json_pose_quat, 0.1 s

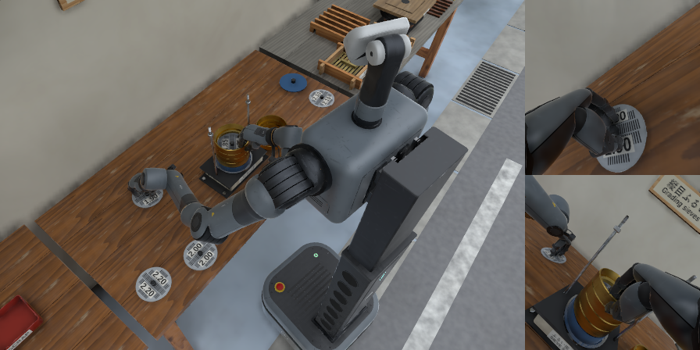R 459 36 184, 37 10 -92, 86 33 38, 0, tips 17 40 123, 24 55 125, 6 53 124, -14 58 121. L 643 378 20, 1 -1 -100, -96 -27 -1, 28, tips 16 -25 124, 26 -69 125, 6 -69 125, -15 -69 121. Base. Camera -253 583 1274, 43 -38 -82, -66 -75 0
{"right": {"position": [0.459, 0.036, 0.184], "rotation": [0.124, 0.560, 0.805, 0.151], "gripper": 0.000, "thumb": [0.017, 0.040, 0.123], "index": [0.024, 0.055, 0.125], "middle": [0.006, 0.053, 0.124], "ring": [-0.014, 0.058, 0.121]}, "left": {"position": [0.643, 0.378, 0.020], "rotation": [0.001, 0.797, -0.604, 0.006], "gripper": 0.028, "thumb": [0.016, -0.025, 0.124], "index": [0.026, -0.069, 0.125], "middle": [0.006, -0.069, 0.125], "ring": [-0.015, -0.069, 0.121]}, "base": [0.000, 0.000, 0.000]}

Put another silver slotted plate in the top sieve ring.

{"right": {"position": [0.460, 0.035, 0.183], "rotation": [0.124, 0.561, 0.805, 0.152]}, "left": {"position": [0.643, 0.379, 0.018], "gripper": 0.016, "thumb": [0.016, -0.031, 0.124], "index": [0.025, -0.063, 0.125], "middle": [0.006, -0.063, 0.125], "ring": [-0.015, -0.064, 0.121]}}
